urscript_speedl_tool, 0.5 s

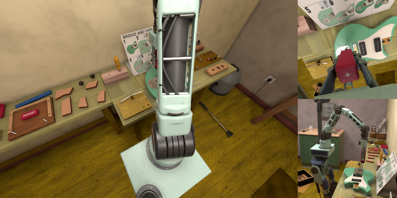R 55 483 613, 0 100 0, 88 0 48, 41. Base. Camera 670, 0 83 55, 100 0 0

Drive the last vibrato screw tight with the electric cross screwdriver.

speedl(in_tool([0.000, 0.000, 0.005, 0.00, 0.00, 0.00]), a=5)
rq_move(196)
set_base([0.000, 0.000, 0.000])
